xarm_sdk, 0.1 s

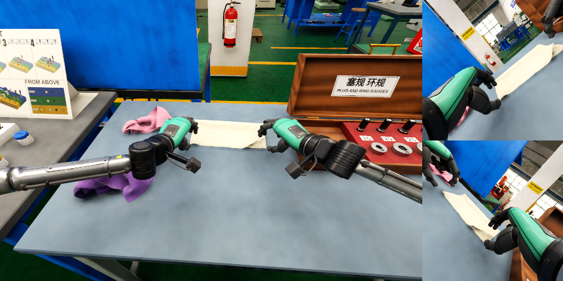R 570 -132 44, 47 28 -84, 72 43 54, 33, tips 15 23 124, 24 71 125, 7 71 126, -10 40 66, -21 39 60. L 571 106 41, 53 -13 -84, -81 22 -55, 34, tips 15 -22 124, 24 -71 125, 6 -72 125, -10 -40 66, -21 -39 59. Base. Head 4 36. Camera 149 6 443, 72 6 -70, 7 -100 -1
right.set_servo_cartesian([569.9, -132.3, 43.5, 147.2, -0.2, 120.5])
right.set_gripper_position(296)
right.move_thumb(15.0, 22.5, 124.5)
right.move_index(23.6, 70.9, 125.1)
right.move_middle(6.7, 71.1, 125.7)
right.move_ring(-9.6, 40.1, 66.5)
right.move_little(-21.0, 38.7, 59.9)
left.set_servo_cartesian([570.8, 105.5, 40.6, -146.9, 0.6, -104.5])
left.set_gripper_position(301)
left.move_thumb(14.9, -22.4, 124.1)
left.move_index(23.7, -71.2, 125.1)
left.move_middle(6.4, -71.6, 124.9)
left.move_ring(-9.9, -40.1, 65.9)
left.move_little(-21.5, -39.2, 59.4)
base.move(0.0, 0.0, 0.0)
head.move(4.0, 36.0)

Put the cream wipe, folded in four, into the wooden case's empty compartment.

right.set_servo_cartesian([564.7, -139.6, 54.7, 150.3, 0.4, 124.5])
right.move_thumb(15.2, 22.4, 124.4)
right.move_index(23.6, 71.0, 125.1)
right.move_middle(6.7, 71.2, 125.6)
right.move_ring(-9.6, 40.2, 66.5)
right.move_little(-20.8, 38.6, 60.0)
left.set_servo_cartesian([560.1, 112.7, 50.0, -148.5, 0.6, -105.5])
left.set_gripper_position(306)
left.move_thumb(15.1, -21.8, 124.1)
left.move_middle(6.4, -71.7, 124.8)
left.move_ring(-9.9, -40.2, 65.9)
left.move_little(-21.3, -39.3, 59.2)
base.move(0.0, 0.1, 0.0)
